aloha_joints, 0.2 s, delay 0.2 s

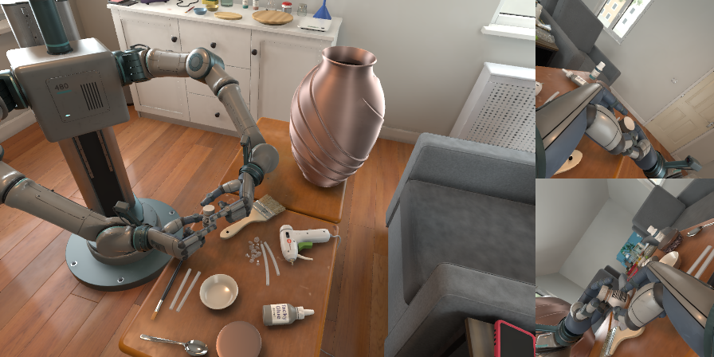R joints 90 17 58 63 -96 39 93, 710 94 83, 7 99 10, 100 -7 1, 7, tips 16 28 122, 18 67 123, 7 33 73, -8 29 66, -17 31 59. L joints 109 27 27 56 -135 66 126, 711 108 123, -14 -98 -14, -99 14 0, 17, tips 15 -22 122, 15 -72 123, 6 -36 87, -8 -31 78, -18 -32 70. Torso joints 527. Camera 1169 -124 661, -57 49 -65, 62 78 5
[1.898, 0.465, 0.475, 0.983, -2.365, 1.151, 2.201, 0.18, 0.015, -0.022, 0.122, 0.015, -0.072, 0.123, 0.006, -0.036, 0.087, -0.008, -0.031, 0.078, -0.018, -0.032, 0.070, 1.566, 0.297, 1.010, 1.107, -1.683, 0.687, 1.630, 0.07, 0.016, 0.028, 0.122, 0.018, 0.067, 0.123, 0.007, 0.033, 0.073, -0.008, 0.029, 0.066, -0.017, 0.031, 0.059, 0.527]

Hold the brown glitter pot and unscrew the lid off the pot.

[1.899, 0.469, 0.474, 0.987, -2.364, 1.151, 2.198, 0.08, 0.014, -0.028, 0.122, 0.015, -0.064, 0.122, 0.006, -0.036, 0.086, -0.009, -0.031, 0.077, -0.018, -0.032, 0.071, 1.567, 0.298, 1.011, 1.107, -1.682, 0.687, 1.628, 0.00, 0.017, 0.032, 0.120, 0.016, 0.063, 0.122, 0.007, 0.032, 0.074, -0.008, 0.029, 0.064, -0.016, 0.031, 0.060, 0.527]
